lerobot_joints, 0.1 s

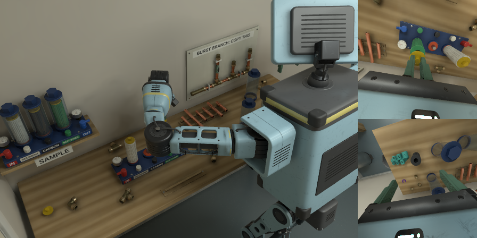R joints 108 65 -87 112 -82 98 -131, 402 -331 270, 0 1 -100, 0 100 1, 110. L joints 95 59 -80 95 87 -97 36, 473 370 219, 0 2 -100, 1 100 2, 14. Torso joints 510. Base. Camera -504 876 1190, 64 -39 -67, -54 -84 -2
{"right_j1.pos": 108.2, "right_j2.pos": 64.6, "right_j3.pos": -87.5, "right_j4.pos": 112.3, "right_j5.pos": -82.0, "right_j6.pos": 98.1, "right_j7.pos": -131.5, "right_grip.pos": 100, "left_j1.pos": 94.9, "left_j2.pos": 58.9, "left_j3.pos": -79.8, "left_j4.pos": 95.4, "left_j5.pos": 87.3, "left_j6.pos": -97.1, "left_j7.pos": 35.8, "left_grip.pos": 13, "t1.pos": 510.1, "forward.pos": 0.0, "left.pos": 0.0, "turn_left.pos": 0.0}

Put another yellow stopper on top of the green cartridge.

{"right_j1.pos": 108.2, "right_j2.pos": 64.6, "right_j3.pos": -87.5, "right_j4.pos": 112.3, "right_j5.pos": -82.0, "right_j6.pos": 98.1, "right_j7.pos": -131.5, "right_grip.pos": 100, "left_j1.pos": 93.9, "left_j2.pos": 59.2, "left_j3.pos": -79.8, "left_j4.pos": 95.2, "left_j5.pos": 87.2, "left_j6.pos": -95.9, "left_j7.pos": 35.3, "left_grip.pos": 0, "t1.pos": 510.1, "forward.pos": 0.0, "left.pos": -0.1, "turn_left.pos": 0.0}
